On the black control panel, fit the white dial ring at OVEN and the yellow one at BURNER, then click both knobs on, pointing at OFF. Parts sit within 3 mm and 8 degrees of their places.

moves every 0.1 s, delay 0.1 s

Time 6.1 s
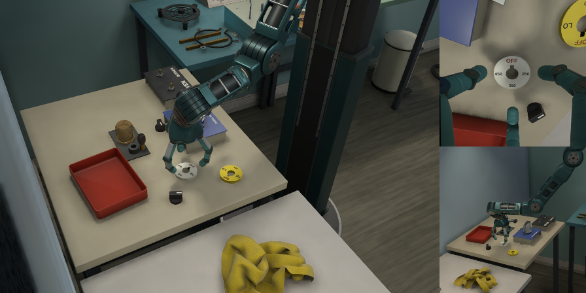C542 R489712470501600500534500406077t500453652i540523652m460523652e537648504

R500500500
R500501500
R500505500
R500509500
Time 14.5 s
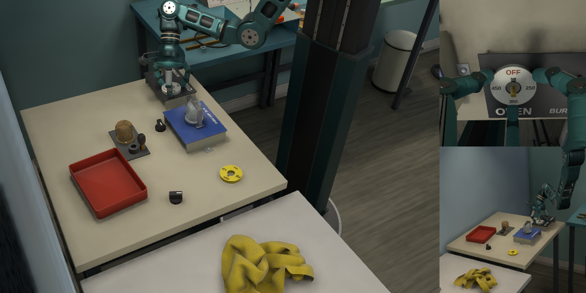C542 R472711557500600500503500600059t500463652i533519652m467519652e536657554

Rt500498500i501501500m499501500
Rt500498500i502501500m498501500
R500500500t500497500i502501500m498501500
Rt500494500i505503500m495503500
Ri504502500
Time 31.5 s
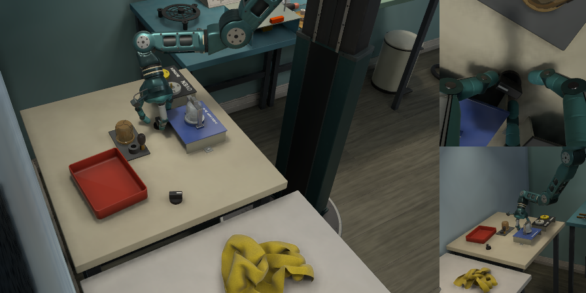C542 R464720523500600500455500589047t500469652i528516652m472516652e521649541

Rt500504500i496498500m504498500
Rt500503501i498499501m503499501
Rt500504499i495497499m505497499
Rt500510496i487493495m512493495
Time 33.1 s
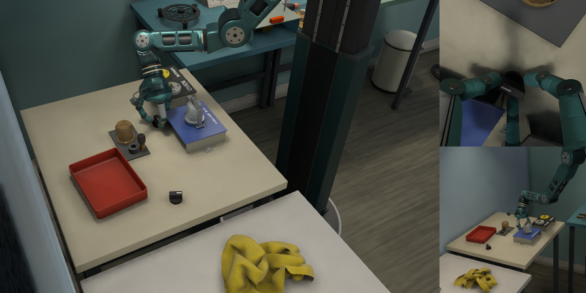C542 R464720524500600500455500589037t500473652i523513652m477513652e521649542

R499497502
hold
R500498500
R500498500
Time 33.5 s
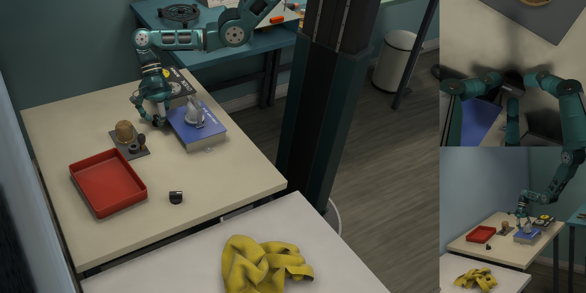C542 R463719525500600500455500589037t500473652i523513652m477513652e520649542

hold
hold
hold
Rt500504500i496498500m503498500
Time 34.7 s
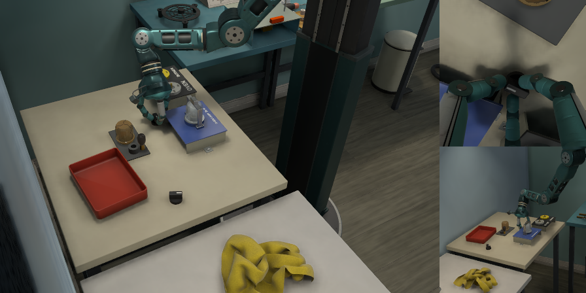C542 R463718525500600500455500589021t500481652i515509652m483510652e521649542

Rt500502500i496497500m504498500
Ri498499499m501499499
Rt500506497i491495495m508496496
Rt500512494i485491490m514492491
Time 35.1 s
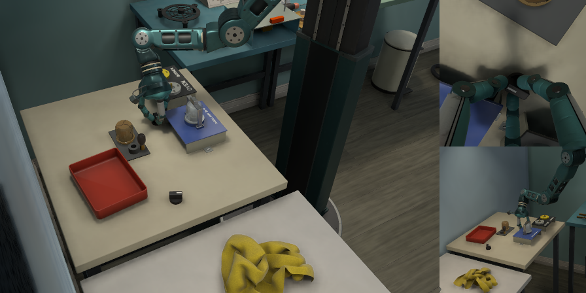C542 R463718525500600500455500589016t500483653i514508653m486508653e521649542

Rt500515492i481489488m518489489
hold
hold
R499497500
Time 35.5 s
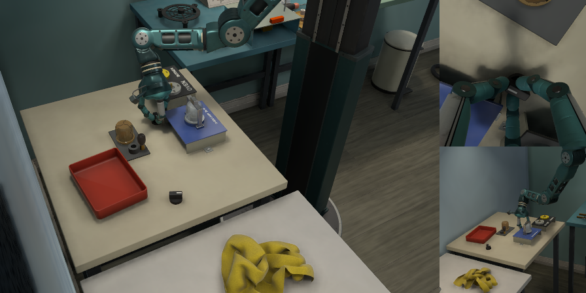C542 R463718525500600500455500589012t500486651i512507652m487508651e521649542

R497492500
R495486500
R494482501500502500500
R494480505500510500500
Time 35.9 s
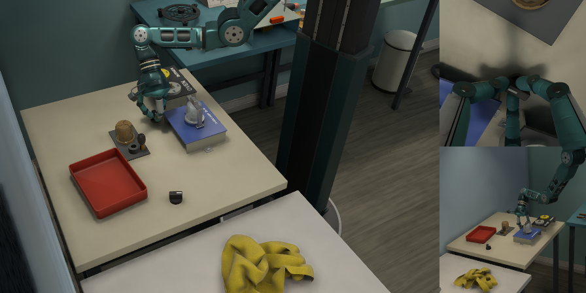C542 R462714525500600500455500590012t500486651i512507652m487508651e520648542

R495479511501519500500
R499480518502528500500
R502482523502534499500
R506484526502537499500
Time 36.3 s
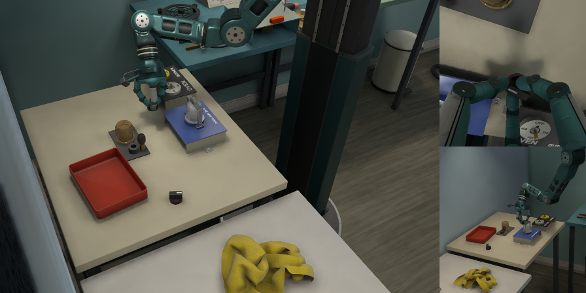C542 R460706530500600502479498598012t500486651i512507652m487508651e523650544

R508484528502539499500
R510486529501540500500
R512488530501541500500
R513490529501539500500
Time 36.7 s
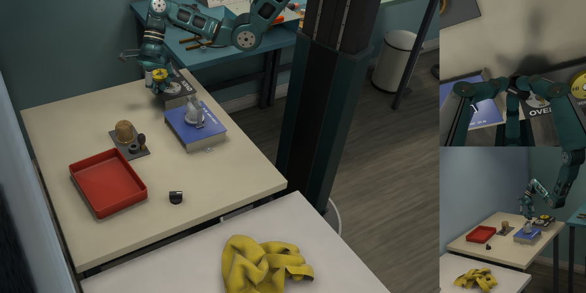C542 R463700541502600503535496594012t500486651i512507652m487508651e532656548

R513493527501536500500
R513498524500532500500
R512502520500526500500
R507502512501515500500
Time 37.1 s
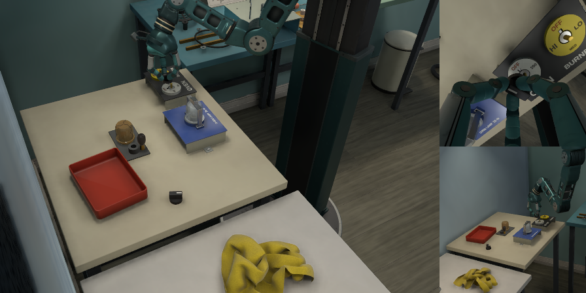C542 R469697554504600501581496559012t500486651i512507652m487508651e543660550

R502501504
hold
hold
R499503500
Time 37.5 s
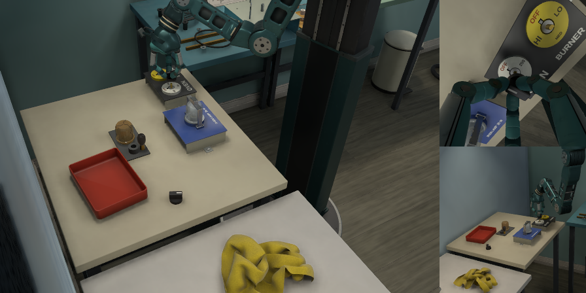C542 R471697556504600502586496551012t500486651i512507652m487508651e544661550

R499506500
R499508500501499500500
R500509500
R500508500
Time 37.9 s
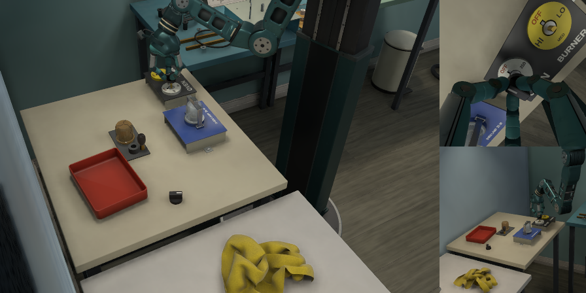C542 R470700556504600503585495552012t500486651i512507652m487508651e545661549

R500507500
R500507500
R500508500
hold
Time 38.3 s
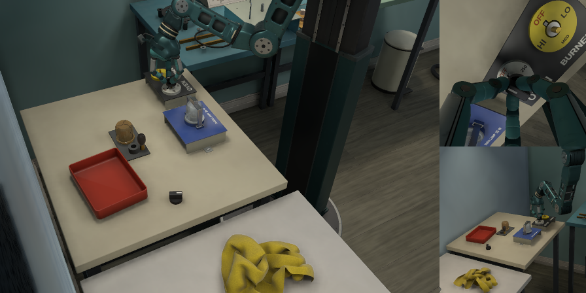C542 R470703556504600503585495552012t500486651i512507652m487508651e545661549

Rt500510495i484491491m514492492
hold
hold
R500503500t500508497i487493493m512494494
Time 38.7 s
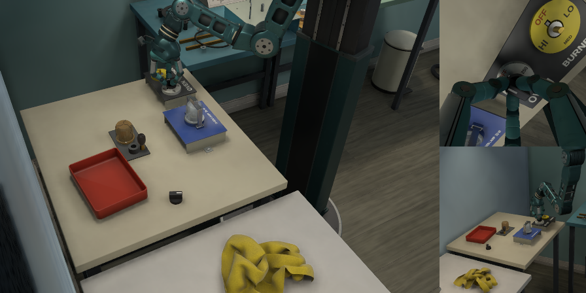C542 R470704556504600503585495552013t500485651i512507652m487508651e546661549

R500505500m512494494
R500508500t500508496m512494494
R500509500m512494494
R500512500t500510495i485492491m514493492
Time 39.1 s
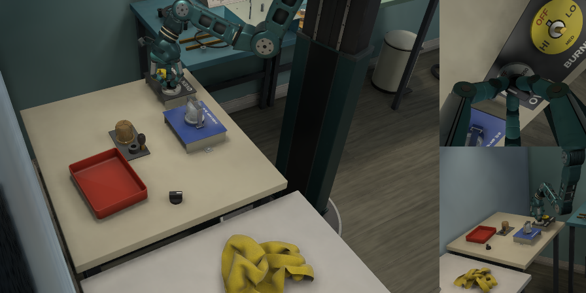C542 R470705556503600503585496552013t500485652i512507652m487508651e546661549

R500514500t500511495i484491490m516492491
R500516501t500512494i483490489m517490490
R500517501t500512494i483490490
hold
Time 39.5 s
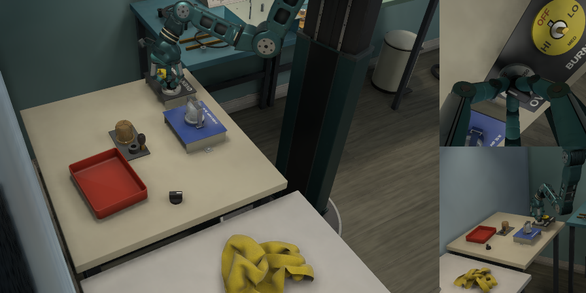C542 R470706556502600503585497552011t500486651i512507650m487508650e546661549

hold
R500510501
R500505501
R500501501
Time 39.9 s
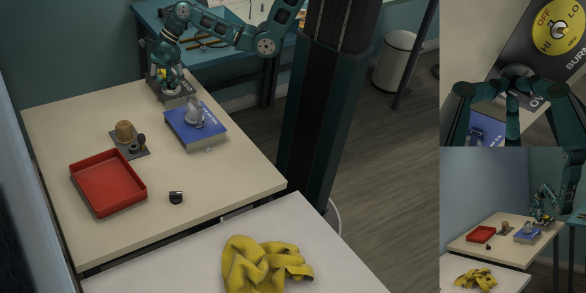C542 R470706556502600503585497552011t500486651i512507650m487508650e546661549

R500498501
hold
hold
hold
Rt500506497i491495495m509495495
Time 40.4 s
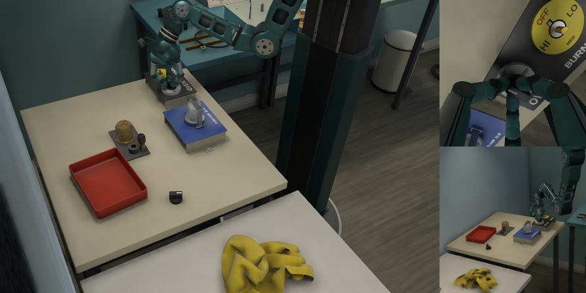C542 R470706556504600503585495552012t500486651i512507651m486508651e546661549

Rt500501500i499500500m501500500
Rt500499500i501500500m499500500
R500501500t500498500i501501500m499501500
Rt500498499i502501499m499501499
R501501501t500497500m498501500
Rt500493500i507504500m493504500
R502500501t500493501i507504501m492505501
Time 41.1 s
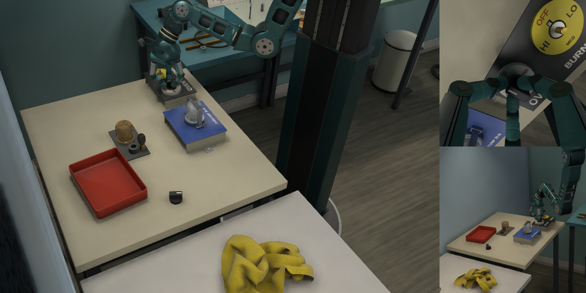C542 R470706556504600503585495552018t500483651i514508651m484509651e546661549

hold
Rt500497501i503502501m499501501
hold
hold
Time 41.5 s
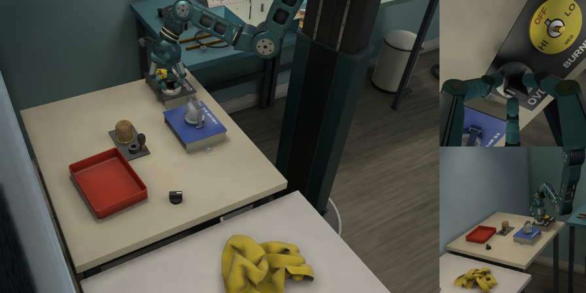C542 R471706556504600503585495552034t500475652i521512652m478513652e546661549

R500497500t500498500i502501500m499500500
R500493500
R500487500
R499483498
R497483490500497499500
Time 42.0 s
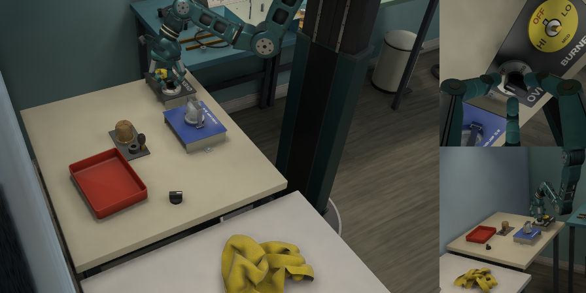C542 R471702556504600503585496552037t500474652i523513652m477513652e545661549

R495486479499495499500
R493489468499492499500
R493492461498490499500
R493494455498488499500
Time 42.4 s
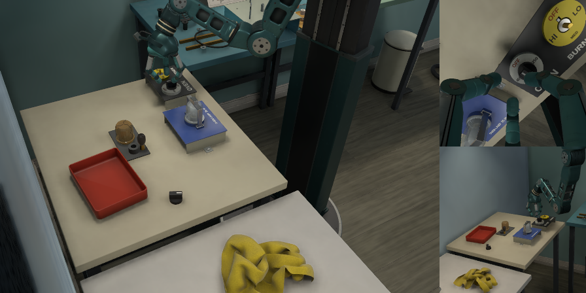C542 R469697548504600502581495558037t500473652i523513652m477513652e542660548

R493496451498487499500
R495498447498486499500
R497500445498485499500
R501503443498484499500
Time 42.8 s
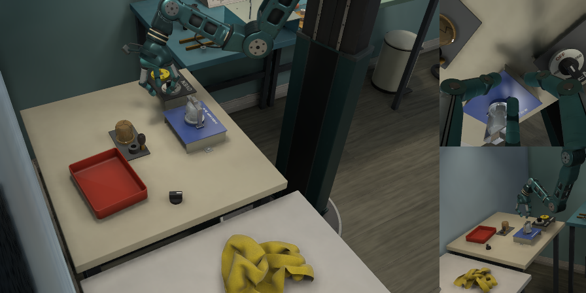C542 R466695525506600501567495574037t500473652i523513652m477513652e536658540

R505505442498484500500
R509507441499483500500
R511508441499483500500
R513509441499483500500
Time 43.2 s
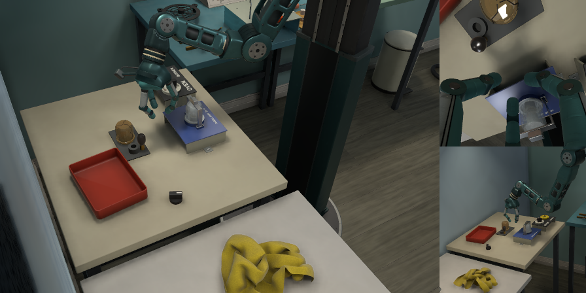C542 R468697500507600501546496589037t500473652i523513652m477513652e534656531

R514509443498483501500
R515510444498483501500
R515510446498484502500
R516510449498485502500
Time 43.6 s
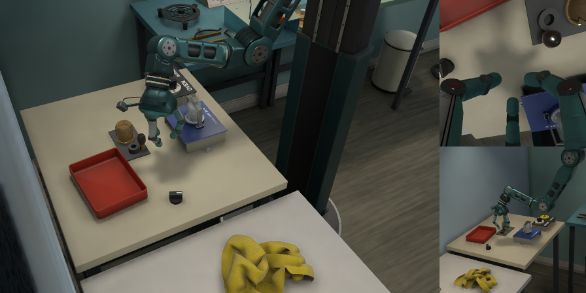C542 R474701478506600502526497597037t500473652i523513652m477513652e533654524

R516510452499487502500
R515509456499488502500
R513508461498489502500
R511506469498491502500
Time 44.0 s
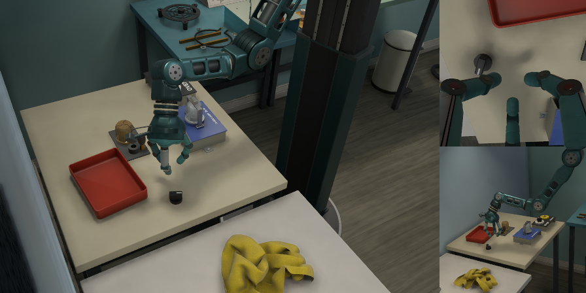C542 R480705457503600502506498600037t500473652i523513652m477513652e532650514

R509505476499494502500
R505502487499497501500
R502501496
hold
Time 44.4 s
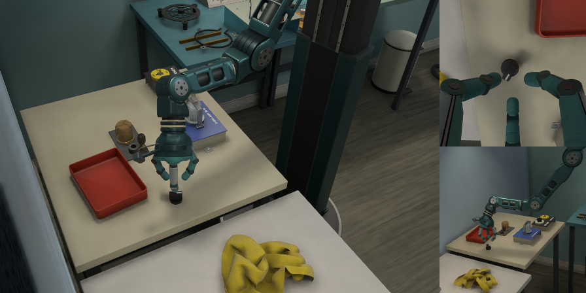C542 R484707447500600500496500600037t500473652i523513652m477513652e532648509

hold
hold
R499504500
R500510500
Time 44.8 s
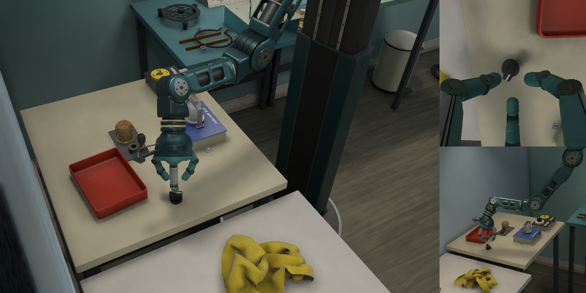C542 R484707447500600500496500600037t500473652i523513652m477513652e532648509

R500514500500499500500
R500515500
R500515500
R500514500
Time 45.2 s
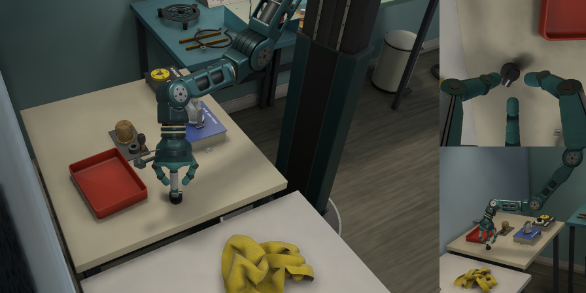C542 R484713447500600500495500600037t500473652i523513652m477513652e531647508

R500511500
R500508500
hold
hold
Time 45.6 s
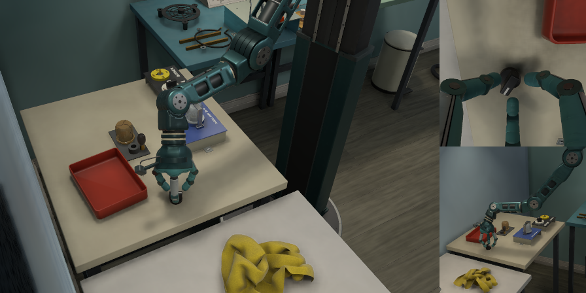C542 R484718447500600500495500600037t500473652i523513652m477513652e531646508

hold
Rt500504500i496498500m504498500
hold
Rt500504500i496498500m504498500
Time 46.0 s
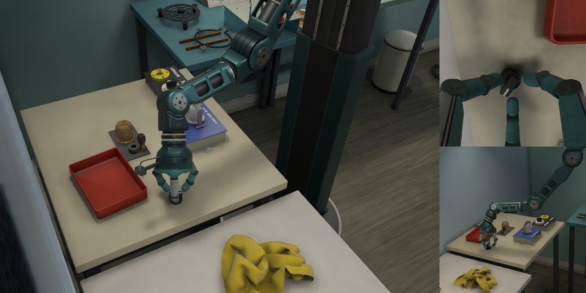C542 R484718447500600500495500600031t500476652i521512652m479512652e531646508

Rt500504500i496498500m504498500
Rt500504500i496498500m504498500
Rt500504500i496498500m504498500
Rt500504500i496498500m504498500
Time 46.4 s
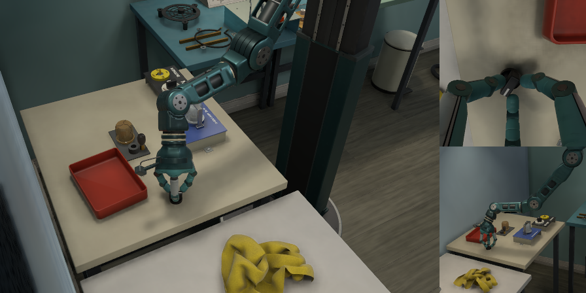C542 R484718447500600500495500600022t500481652i517510653m483510653e531646508

Rt500499500i496497500m505497500
Rt500499500i500500499
Ri500500499m506497499
Rt500509496i491495495m508495495
Rt500517493i482490491m516491490
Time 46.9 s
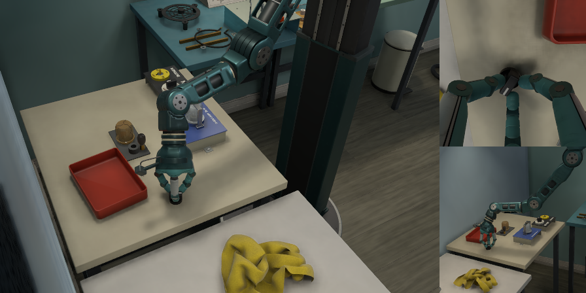C542 R484718447500600500495500600020t500479653i516509652m486508653e531646508

Rt500522489i476486485m521487484
Ri480488487m520488486
Rm519488487
Rt500520490m518488488
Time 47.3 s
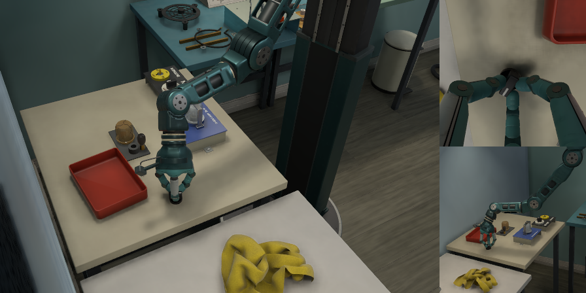C542 R484718447500600500495500600013t500481652i511506650m489506651e531646508

Ri482488488m518488488
Ri482488488m517488488
Ri482488488m517488488
R500498500i482488488m517488488
R500495500i483487487m517487488
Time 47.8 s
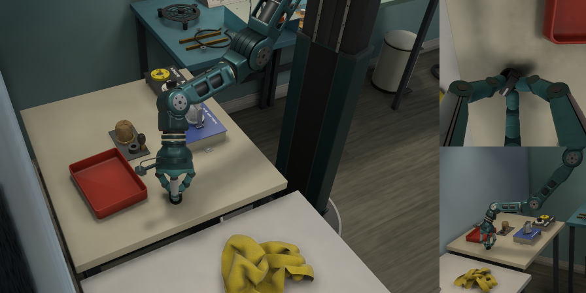C542 R484717447500600500495500600012t500481652i511506651m489506651e531646508

R500490500i483487487m516487488
R500485500i483487487m516487488
R497482504501496502500i483487487m516487488
R492481509503490505500i483486487m516487488
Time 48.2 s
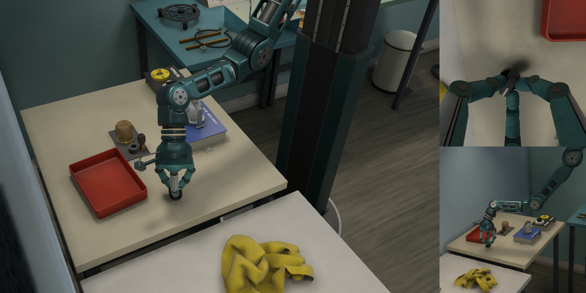C542 R484713447500600500494500600012t500481652i511506651m489506651e531647508

R486482515506483508500t500521489i483486487m515486488
R482483520508478510500i483486487m515486488
R478484525509474511500i484486487m515486488
R476485529509470511500i484485487m515486488
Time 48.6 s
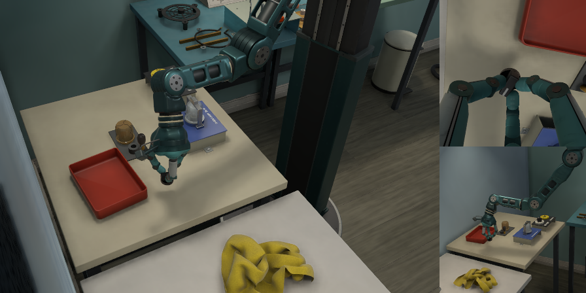C542 R477705454486599507469489594012t500481652i511506651m489506651e530647509

R474486532510468512500i484485487m515485489
R473488535510467513500i484485487m514485489
R473489537511466513500i484485488m514485489
R473489539511465513500i484485488m514485489
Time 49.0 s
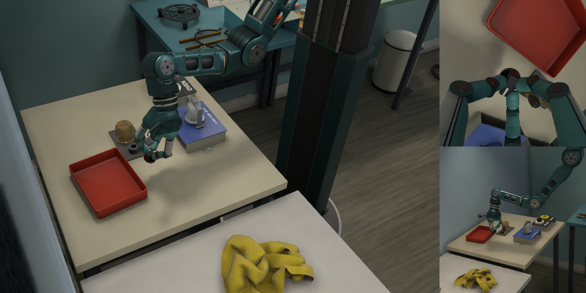C542 R465700469464593508433468567012t500481652i511506651m489506651e528647513

R473489540511464512500i484485488m514485489
R475491542512464512500i484485488m514485490
R477492544512464512500i485484488m513485490
R480493545512463511500i485484488m513485490
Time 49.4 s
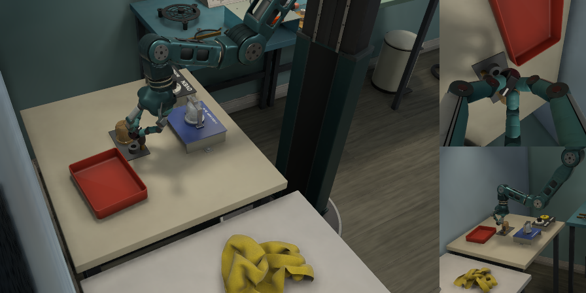C542 R454695486446584499418447520012t500481652i511506651m489506651e527650520

R484495547512463509500i485484488m513485490
R488498549513463507500i485484488m513485490
R492500550514463505500i485484488m512485490
R497501551515464501500i485484488m512485490
